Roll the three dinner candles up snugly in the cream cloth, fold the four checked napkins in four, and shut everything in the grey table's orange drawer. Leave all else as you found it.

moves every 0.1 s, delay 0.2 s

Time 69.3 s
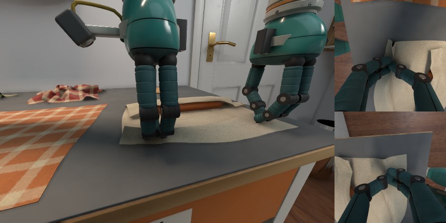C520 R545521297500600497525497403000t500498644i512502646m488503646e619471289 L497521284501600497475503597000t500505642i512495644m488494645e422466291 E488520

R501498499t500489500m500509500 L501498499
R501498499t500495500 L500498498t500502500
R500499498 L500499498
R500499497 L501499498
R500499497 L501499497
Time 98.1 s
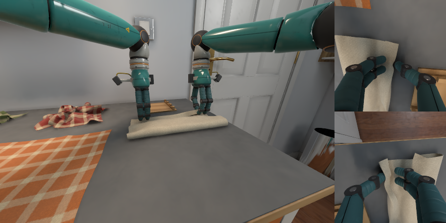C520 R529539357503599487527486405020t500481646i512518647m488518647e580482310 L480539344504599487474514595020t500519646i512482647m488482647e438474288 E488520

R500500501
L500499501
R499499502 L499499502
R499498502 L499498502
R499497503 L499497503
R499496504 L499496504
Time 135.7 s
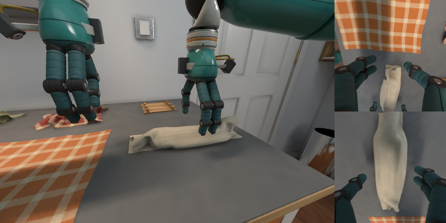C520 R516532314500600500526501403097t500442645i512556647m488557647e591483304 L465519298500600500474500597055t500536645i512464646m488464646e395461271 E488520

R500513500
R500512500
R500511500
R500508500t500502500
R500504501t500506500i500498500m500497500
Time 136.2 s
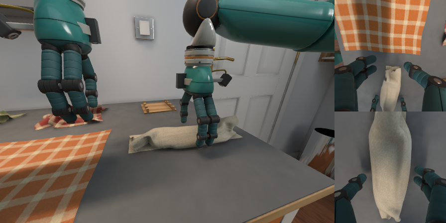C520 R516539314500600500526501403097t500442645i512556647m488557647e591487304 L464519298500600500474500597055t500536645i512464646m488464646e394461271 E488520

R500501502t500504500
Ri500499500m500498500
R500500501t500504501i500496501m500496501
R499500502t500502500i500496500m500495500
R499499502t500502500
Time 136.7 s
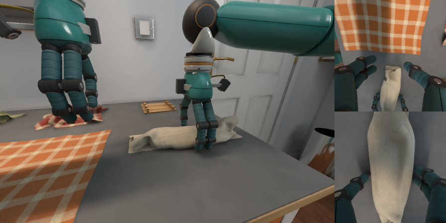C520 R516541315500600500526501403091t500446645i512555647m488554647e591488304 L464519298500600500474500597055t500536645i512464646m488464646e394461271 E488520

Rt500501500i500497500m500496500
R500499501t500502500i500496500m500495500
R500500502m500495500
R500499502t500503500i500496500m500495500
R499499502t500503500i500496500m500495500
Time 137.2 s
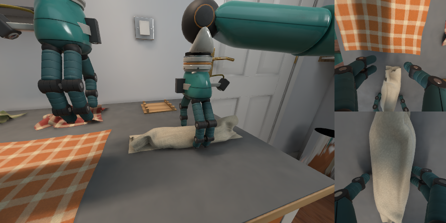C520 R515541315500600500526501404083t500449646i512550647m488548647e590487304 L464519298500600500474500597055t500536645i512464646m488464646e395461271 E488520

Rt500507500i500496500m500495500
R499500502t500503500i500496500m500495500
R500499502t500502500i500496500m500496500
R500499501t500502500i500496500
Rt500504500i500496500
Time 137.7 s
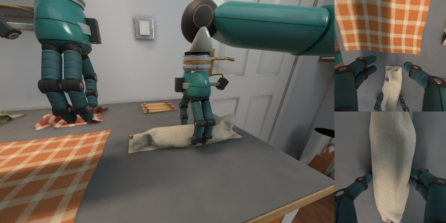C520 R515541316500600500526501403071t500455646i512544647m488543647e590487304 L464519298500600500474500597055t500536645i512464646m488464646e395461271 E488520

Rt500502500i500498500m500498500
Rt500506499i500495499m500494499
Rt500501500i500499500m500499500
Rt500499500i500501500m500501500 L499500500
Rt500494500i500505500m500506500
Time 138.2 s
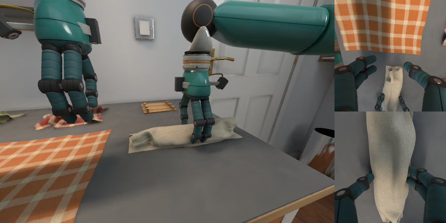C520 R515540317500600500526501403064t500459646i512541647m488539647e590487304 L464519298500600500474500597055t500536645i512464646m488464646e395461271 E488520

Rt500492500i500507500m500508500 L498500500
Ri500507500m500508500 L498500500
Rm500505500 L498500499500501500500
R500499500 L498500499
R500496500 L498500499500501500500
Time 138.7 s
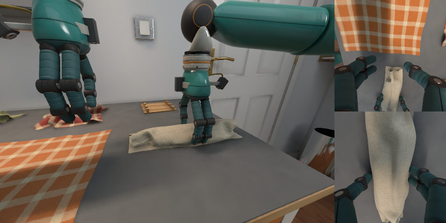C520 R515540317500600501526501403076t500453645i512546647m488546647e590487304 L464519298500600500474500597055t500536645i512464646m488464646e394461270 E488520

R500491500 L497500499
R500485500 L497500500500501500500
R500479499 L497500500
R500478500 L497500499500501500500
R500479500t500503500i500499500m500498500 L497500499
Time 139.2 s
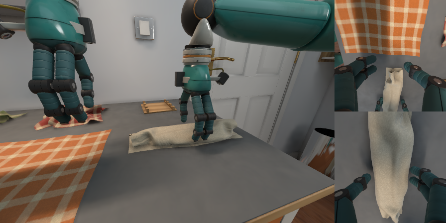C520 R515536317499600501526501404079t500452645i512548647m488548646e590485304 L462519298500600500476500597055t500536645i512464646m488464646e393461269 E488520

R499482498t500511500i500490500m500490500 L497500500500501500500
R497484496500501500500t500511500i500489500m500488500e497489503 L497500500
R494487492t500501500i500499500m500498500 L498500499500501501500
R491487489500502500500t500508499i500493499m500492499e492489504 L498500499
R489488487499503500500t500502500i500496500m500497500e492485504 L498500500500501500500
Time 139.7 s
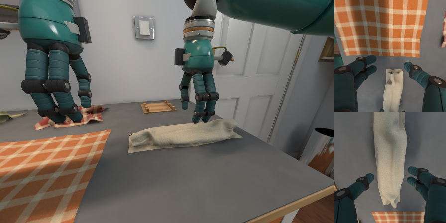C520 R514526316500600501526501403064t500460646i512541647m488540647e589480306 L461519297500600500477500597055t500536645i512464646m488464646e391461268 E488520

R489490487499503500500t500509499i500492499m500493499e491486504 L498500500
R490492488500502500500t500499500i500499500m500500501 L498500500
R492493490 L499500499500501500500
R496496494500501500500 L499500500
hold
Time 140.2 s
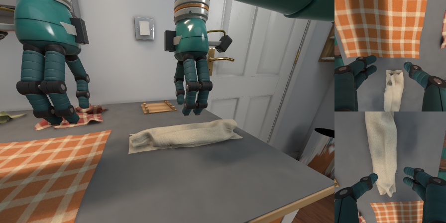C520 R508517311500600500521501402051t500466645i512535646m488534646e583471309 L458516299500600500479500598055t500536645i512464646m488464646e389458270 E488520

R500500500
hold
hold
B500502500
R500500500 B499506501
B499512502
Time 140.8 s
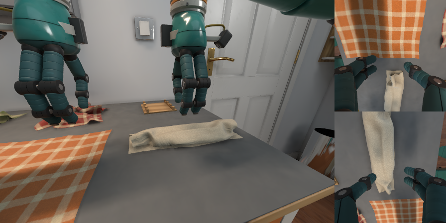C520 R507516309500600500520500402056t500463645i512536646m488536647e581471310 L458516299500600500480500598055t500536645i512464646m488464646e389458270 E488520

L499500499 B498517503
B498522504
B497527505
B497530505
B496533505
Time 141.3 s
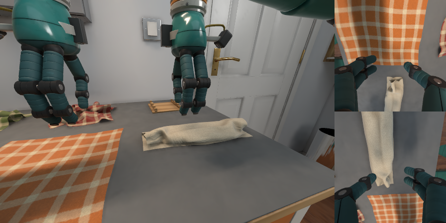C520 R504518309500600500521500402056t500463645i512536646m488536647e580472310 L456518298500600500479500598055t500536645i512464646m488464646e388460269 E488520

B496535506
B496535506
B497535506
B497535506
B496533506
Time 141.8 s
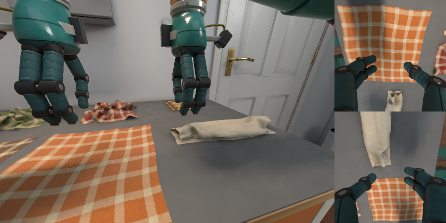C520 R506515311500600500522500402056t500463645i512536646m488536647e583470313 L457515300500600500478500598055t500536645i512464646m488464646e391457270 E488520

B496531505
B497528505
B498524504
B498518503
B499513502
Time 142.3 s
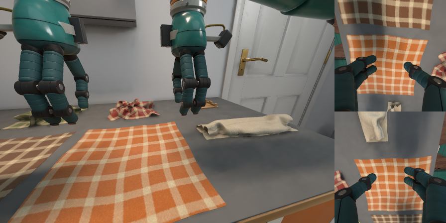C520 R505517311500600501521501402056t500463645i512536646m488536647e581471312 L456517300500600500479500598055t500536645i512464646m488464646e389459271 E488520

B499508502
hold
hold
R501500500
hold
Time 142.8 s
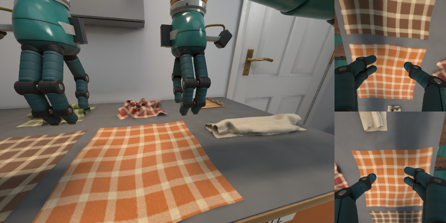C520 R508517311500600501520501402056t500463645i512536646m488536647e583471312 L459517301500600500480500598055t500536645i512464646m488464646e391459271 E488520

hold
hold
E508509
E525531
E543553
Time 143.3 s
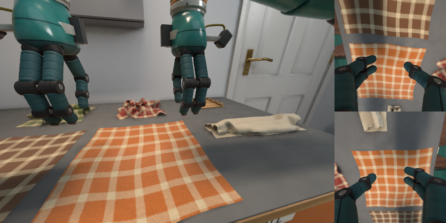C520 R508517311500600500520501402056t500463645i512536646m488536647e583471312 L459517301500600500480500598055t500536645i512464646m488464646e391459271 E488520

E549560
E537545
hold
hold
hold
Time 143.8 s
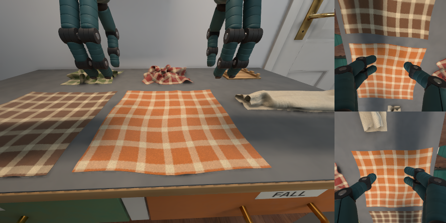C532 R523509309500600500502500400056t500463645i512536646m488536647e597463296 L473509309500600500499500600055t500536645i512464646m488464646e400451292 E499534

hold
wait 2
R501506499 L501506499
R503514499 L501513498
R504519498499500500500 L501519498499500500500
R504522497 L502522498
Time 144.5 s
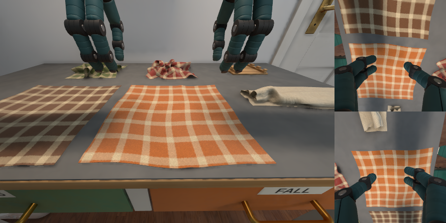C535 R525512308500600501500501400056t500463645i512536646m488536647e599466293 L476512308500600500500500600055t500536645i512464646m488464646e402454293 E500535

R504524497 L503524497
R505525498499500500500 L502525497
R505523498 L502523498499500500500
R504522498 L502521498
R502518498500499500500 L501518498
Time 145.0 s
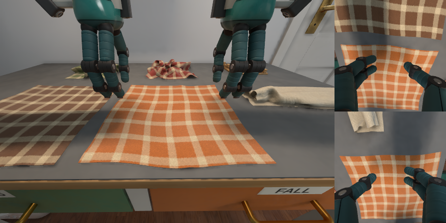C535 R527523307500600499500499400056t500463645i512536646m488536647e602472291 L477523306500600499500501600055t500536645i512464646m488464646e403460294 E500535

R501514498 L500514499
R501510499 L500510500
R501507500 L500507500
R500504501 L500505500
R500503500 L500503500
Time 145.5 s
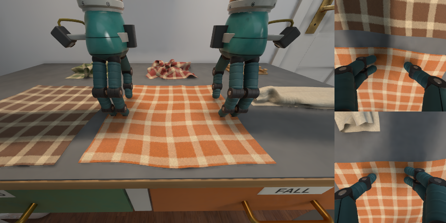C535 R529533306500600499501499400056t500463645i512536646m488536647e603477289 L477532305500600498500502600055t500536645i512464646m488464646e404466294 E500535

R500502500
L500501500
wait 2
Rt500502500i500498500m500498500 Lt500498500i500502500m500502500
Rt500507499i500495499m500494499 Lt500493500i500505500m500505500
Rt500511498i500491499m500491498 Lt500489498i500508499m500508499
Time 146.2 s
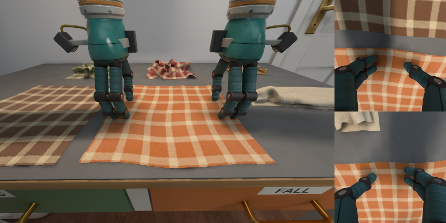C535 R529534306500600498501498400056t500463645i512536646m488536647e603478289 L477534305500600498500502600055t500537645i512464646m488464646e404467294 E500535

Rt500511498i500491499m500490498 Li500508499m500508499
Rt500507500m500493500 Lt500494499
Rt500502500i500497500m500497500 Lt500498500m500503500
Rt500497501i500501501m500502501 Lt500503501i500499500m500500501
Rt500493501i500504501m500505501 Lt500506502i500496501m500497501
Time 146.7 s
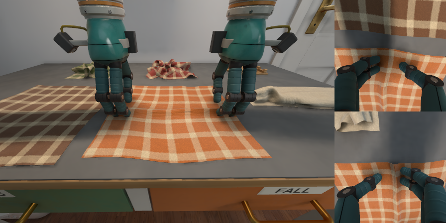C535 R529534306500600498501498400036t500474643i512528645m488527645e603478289 L477534305500600498500502600037t500526644i512472645m488471646e404467294 E500535

Rt500493502i500504501m500506501 Lt500507502i500495501m500496501
Ri500505501 Lm500495501
Rt500496501m500504501 Lt500505501
Rt500496501i500504501 Lt500505500m500496500
Rt500496500m500501500 Lt500505500
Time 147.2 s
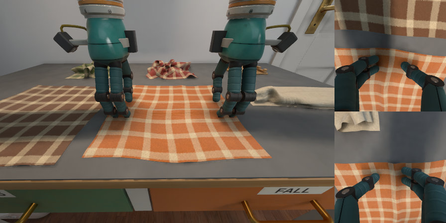C535 R529534306500600499501499400045t500469645i512531646m488531646e603478289 L477534305500600498500502600045t500531645i512469646m488469647e404467294 E500535

Rt500499500i500500501m500499500 Lt500502500i500501500m500499500
Rt500501500 Lt500497500m500502500
Rt500505499i500497499m500497499 Lt500492499i500505499m500506499
Rt500508499i500495499m500494499 Lt500487498i500508499m500509499
Rt500513497i500491498m500491498 Lt500483495i500513497m500513497
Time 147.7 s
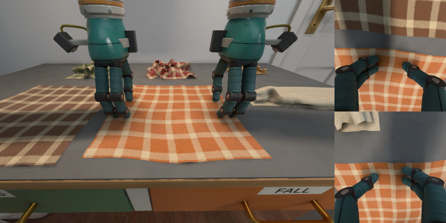C535 R529534306500600499501499400046t500468645i512531647m488531647e603478289 L477534305500600498500502600047t500532645i512469646m488468646e404467294 E500535

Rt500513497i500489498m500490498 Lt500487496i500510498m500511498
Rt500513497i500488498m500490498 Lt500493499i500507499m500507499
Rt500493503i500503502m500504502 Lt500511504i500494502m500494502
Li500492503
Ri500507502
